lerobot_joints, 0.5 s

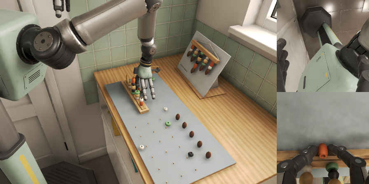R joints -50 134 9 105 -40 28 -93, 426 -407 32, -20 13 -97, -65 -76 3, 16, tips 0 -18 145, 23 103 129, 0 16 147, -23 100 131. L joints 162 -12 -95 82 -65 84 -127, 227 -169 481, -22 3 -98, -82 -55 16, 126, tips 0 76 145, 23 -74 147, 0 -74 147, -23 -74 147. Torso joints 755. Camera -411 -705 728, 73 27 -63, 35 -94 1
{"right_j1.pos": -50.1, "right_j2.pos": 134.4, "right_j3.pos": 9.5, "right_j4.pos": 105.0, "right_j5.pos": -39.6, "right_j6.pos": 28.3, "right_j7.pos": -93.4, "right_grip.pos": 13, "right_thumb_x.pos": 0.0, "right_thumb_y.pos": -18.2, "right_thumb_z.pos": 145.1, "right_index_x.pos": 23.0, "right_index_y.pos": 102.7, "right_index_z.pos": 128.8, "right_middle_x.pos": 0.0, "right_middle_y.pos": 15.8, "right_middle_z.pos": 146.8, "right_ring_x.pos": -23.0, "right_ring_y.pos": 100.1, "right_ring_z.pos": 131.5, "left_j1.pos": 161.8, "left_j2.pos": -11.5, "left_j3.pos": -94.7, "left_j4.pos": 81.9, "left_j5.pos": -65.3, "left_j6.pos": 84.4, "left_j7.pos": -126.5, "left_grip.pos": 100, "left_thumb_x.pos": 0.0, "left_thumb_y.pos": 75.7, "left_thumb_z.pos": 144.9, "left_index_x.pos": 23.0, "left_index_y.pos": -74.1, "left_index_z.pos": 146.5, "left_middle_x.pos": 0.0, "left_middle_y.pos": -74.1, "left_middle_z.pos": 146.5, "left_ring_x.pos": -23.0, "left_ring_y.pos": -74.1, "left_ring_z.pos": 146.5, "t1.pos": 754.6}

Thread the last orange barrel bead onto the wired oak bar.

{"right_j1.pos": -47.2, "right_j2.pos": 134.5, "right_j3.pos": 8.8, "right_j4.pos": 106.1, "right_j5.pos": -40.9, "right_j6.pos": 29.5, "right_j7.pos": -93.5, "right_grip.pos": 0, "right_thumb_x.pos": 0.0, "right_thumb_y.pos": -13.9, "right_thumb_z.pos": 143.4, "right_index_x.pos": 23.0, "right_index_y.pos": 91.5, "right_index_z.pos": 138.4, "right_middle_x.pos": 0.0, "right_middle_y.pos": 9.0, "right_middle_z.pos": 143.9, "right_ring_x.pos": -23.0, "right_ring_y.pos": 91.3, "right_ring_z.pos": 138.6, "left_j1.pos": 161.7, "left_j2.pos": -11.5, "left_j3.pos": -94.7, "left_j4.pos": 82.0, "left_j5.pos": -65.3, "left_j6.pos": 84.4, "left_j7.pos": -126.5, "left_grip.pos": 100, "left_thumb_x.pos": 0.0, "left_thumb_y.pos": 75.7, "left_thumb_z.pos": 144.9, "left_index_x.pos": 23.0, "left_index_y.pos": -74.1, "left_index_z.pos": 146.5, "left_middle_x.pos": 0.0, "left_middle_y.pos": -74.1, "left_middle_z.pos": 146.5, "left_ring_x.pos": -23.0, "left_ring_y.pos": -74.1, "left_ring_z.pos": 146.5, "t1.pos": 754.5}
